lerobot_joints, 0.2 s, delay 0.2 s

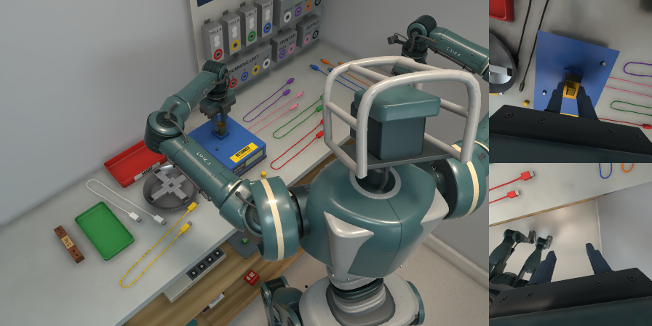R joints 123 59 -111 93 -73 97 3, 463 -343 211, 0 0 -100, 49 -87 -1, 58. L joints 109 38 -113 79 -73 82 67, 543 238 121, 0 0 -100, 49 -87 0, 25. Torso joints 363. Base. Camera -384 357 1003, 64 -14 -76, -23 -97 -2
{"right_j1.pos": 122.9, "right_j2.pos": 59.0, "right_j3.pos": -111.0, "right_j4.pos": 93.1, "right_j5.pos": -72.9, "right_j6.pos": 96.8, "right_j7.pos": 2.8, "right_grip.pos": 52, "left_j1.pos": 109.2, "left_j2.pos": 37.7, "left_j3.pos": -113.3, "left_j4.pos": 79.4, "left_j5.pos": -73.0, "left_j6.pos": 82.0, "left_j7.pos": 66.7, "left_grip.pos": 23, "t1.pos": 363.3, "forward.pos": 0.0, "left.pos": 0.0, "turn_left.pos": 0.0}

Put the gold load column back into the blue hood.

{"right_j1.pos": 123.0, "right_j2.pos": 59.0, "right_j3.pos": -111.0, "right_j4.pos": 93.1, "right_j5.pos": -72.8, "right_j6.pos": 96.8, "right_j7.pos": 2.8, "right_grip.pos": 52, "left_j1.pos": 107.8, "left_j2.pos": 38.1, "left_j3.pos": -113.8, "left_j4.pos": 80.1, "left_j5.pos": -74.0, "left_j6.pos": 80.3, "left_j7.pos": 66.9, "left_grip.pos": 0, "t1.pos": 363.3, "forward.pos": 0.1, "left.pos": 0.1, "turn_left.pos": 0.0}
